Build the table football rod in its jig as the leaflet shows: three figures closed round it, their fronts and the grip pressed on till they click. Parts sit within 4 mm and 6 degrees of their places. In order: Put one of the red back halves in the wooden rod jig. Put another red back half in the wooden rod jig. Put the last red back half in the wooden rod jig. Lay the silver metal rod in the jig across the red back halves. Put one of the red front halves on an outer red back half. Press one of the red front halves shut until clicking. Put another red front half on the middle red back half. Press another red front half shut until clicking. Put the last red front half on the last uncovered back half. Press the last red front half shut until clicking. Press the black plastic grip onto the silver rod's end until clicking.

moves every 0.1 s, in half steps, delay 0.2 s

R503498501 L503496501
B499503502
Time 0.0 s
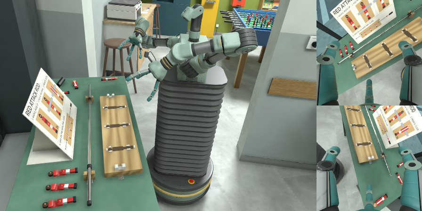C532 R462645634471567432410504543142t500418647i571541647m429541647e485652726 L486635513427568494490497599142t500582647i571459647m429459647e597575511

B498512506
B496524511
B494536516
B492547521
B490555525
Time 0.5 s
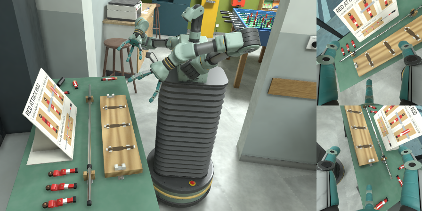C532 R463645627472567431409505541142t500418647i571541647m429541647e484652720 L489634506427568492487498599142t500582647i571459647m429459647e600575506

L504500494 B489559527
B489561528
B489561528
B489558527
B490552524
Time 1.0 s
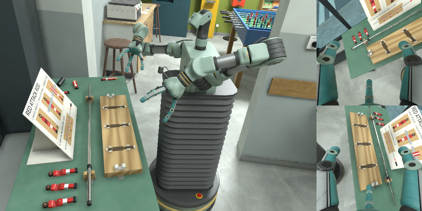C532 R468645585479567429405504532142t500418647i571541647m429541647e480652684 L506635467428568486478497598142t500582647i571459647m429459647e614575481

B492544520
B494534516
B496522511
B498510505
hold
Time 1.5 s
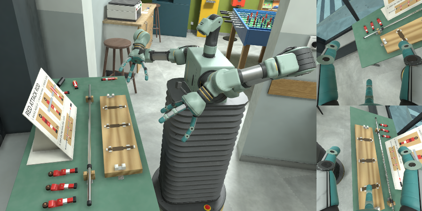C532 R474645554484567428403504525142t500418647i571541647m429541647e479652651 L521635439429568481471496596142t500582647i571459647m429459647e629575460

hold
hold
hold
hold
hold
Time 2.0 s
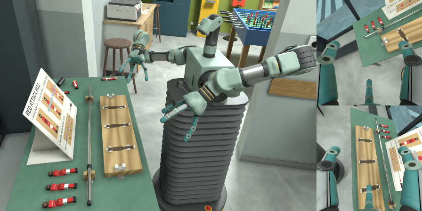C532 R474645554485567427403504525142t500418647i571541647m429541647e479652648 L522635439429568480470497595142t500582647i571459647m429459647e631575458

hold
hold
hold
R503498501
R506498500500498500500
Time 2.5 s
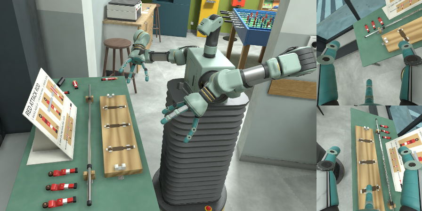C532 R475645553485567428403504524142t500418647i571541647m429541647e479652647 L522635438429568480470497595142t500582647i571459647m429459647e631575458

R510498498499496498500
R512498498497492497500e503498503
R516498496496488495500e504496509
R519498495495486493500e504494511
R525496493493484492500e505494513
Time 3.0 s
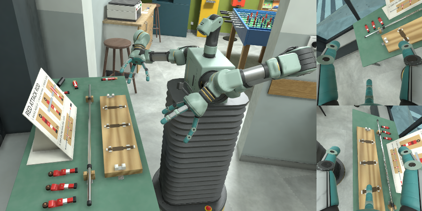C532 R476645552487567427403505522142t500418647i571541647m429541647e479652647 L522635438429568480470497595142t500582647i571459647m429459647e631575458

R529494491492482490500e505496513
R533492490489480489500e506496517
R535488491486478486500e508494521
R537482490483478483500e508494522
R537476490480478480500e509494524
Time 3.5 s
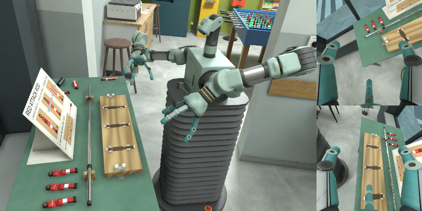C532 R481644550500563423401512510142t500418647i571541647m429541647e480651650 L522635438429568480470497595142t500582647i571459647m429459647e631575458

R537470490476480477500e510494522
R534464489473482474500e512492526
R529456491470484471500e513492523
R522446492466488466500e514492525
R512438493464492462500e514492525
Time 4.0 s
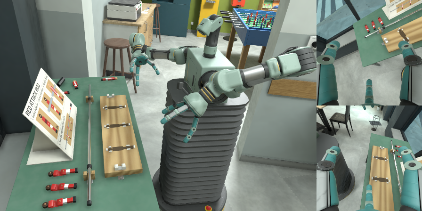C532 R489639548521550416404527493142t500418647i571541647m429541647e481649655 L522635438429568480470497595142t500582647i571459647m429459647e631575458

R498432494462500461500e515492529
R482426498460506457500e516492530
R464424501458514456500e518492532
R445422506458520452500e518490532
R423426512458528452500e520492531
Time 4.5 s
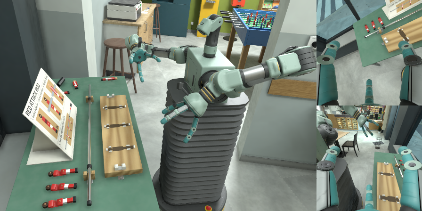C532 R490626546532520407414548481142t500418647i571541647m429541647e484647660 L522635438429568480470497595142t500582647i571459647m429459647e631575458

R402434517461534448500e520492531
R382444527463542448500e523496532
R364458536467550446500e522492530
R351476547471556447500e522490530
R343496559478560446500e525494533
